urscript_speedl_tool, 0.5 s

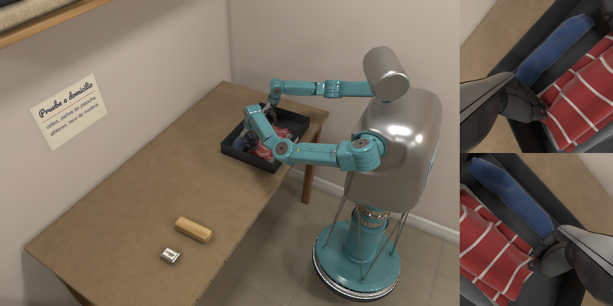R 172 1144 1458, 40 88 -26, -74 47 48, 0, tips 15 41 123, 22 53 125, 5 52 124. L 60 1144 1283, 39 88 -26, 74 -47 -48, 0, tips 16 -37 126, 22 -49 125, 4 -48 125. Base. Camera 2006, -4 68 74, 100 6 0

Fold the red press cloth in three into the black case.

speedl(in_tool([0.001, 0.009, -0.002, 0.00, 0.00, 0.00]), a=5) # right
rq_move(255) # right
set_thumb([0.000, 0.000, 0.000]) # right
set_index([0.000, 0.000, 0.000]) # right
set_middle([0.000, 0.000, 0.000]) # right
speedl(in_tool([0.000, -0.009, -0.002, 0.00, 0.00, 0.00]), a=5) # left
rq_move(255) # left
set_thumb([0.000, 0.000, 0.000]) # left
set_index([0.000, 0.000, 0.000]) # left
set_middle([0.000, 0.000, 0.000]) # left
set_base([0.000, 0.000, 0.000])
